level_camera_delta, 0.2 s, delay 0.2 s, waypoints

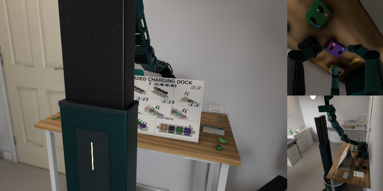R 188 382 1172, 0 100 0, -100 0 4, 71, tips 0 -44 152, 38 22 153, -38 22 153. Base. Camera 446, 1 27 96, 100 -3 0

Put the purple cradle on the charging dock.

R500512499500500500497t500502500i499499500m501499500 B500500500
